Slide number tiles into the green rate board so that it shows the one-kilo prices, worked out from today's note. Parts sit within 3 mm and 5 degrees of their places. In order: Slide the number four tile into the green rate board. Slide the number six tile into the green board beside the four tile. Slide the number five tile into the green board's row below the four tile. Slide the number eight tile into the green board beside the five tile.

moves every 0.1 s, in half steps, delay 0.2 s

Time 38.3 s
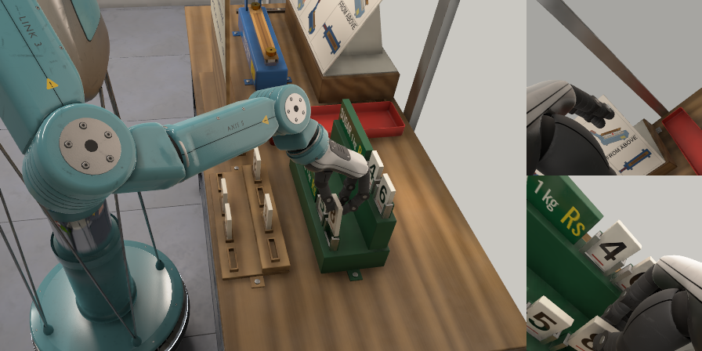C545 R541651384505599491599495509003t515535625i520553626m504555625e460587339 L513561476500600500403500476096t515512623i521394624m504394625e462534536

R501510491512500502500
R500510494509500501500
R500510496
R499510498t504515495m500497499
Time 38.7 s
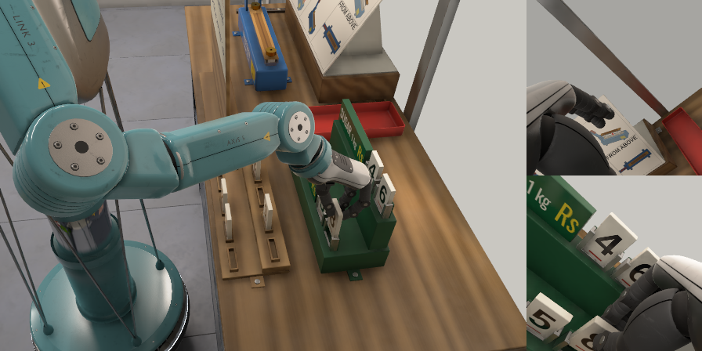C545 R542653382504600500600496509003t515535625i520553626m504555625e459586337 L513562476500600500403500476096t515512623i521394624m504394625e462534536

R500510500
R500510500
R500510500
R500512500
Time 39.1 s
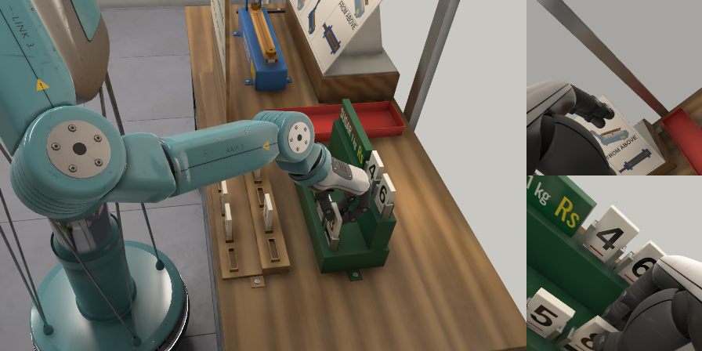C545 R542655382504600502600496509003t515535625i520553626m504555626e459587337 L513562476500600500403500476096t515512623i521394624m504394625e462534536

R500512500
R498510501
R500510500
R500510500i500486494
